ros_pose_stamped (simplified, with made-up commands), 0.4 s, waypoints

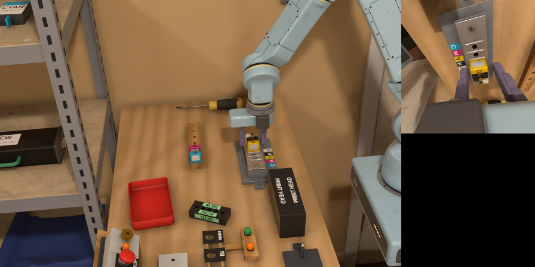R 431 -83 935, 0 0 -100, 100 0 0, 42. Base. Camera 592 1047 1755, -1 -82 -57, -100 5 -7
pose: {position: {x: 0.4315, y: -0.0835, z: 0.9352}, orientation: {x: -0.709, y: -0.706, z: -0.001, w: 0.001}}
gripper: {position: 0.0417}
base: {forward: 0.0000, left: 0.0000, turn_left: 0.000}

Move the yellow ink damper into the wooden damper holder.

pose: {position: {x: 0.4348, y: -0.0839, z: 0.9187}, orientation: {x: -0.709, y: -0.706, z: 0.000, w: 0.001}}
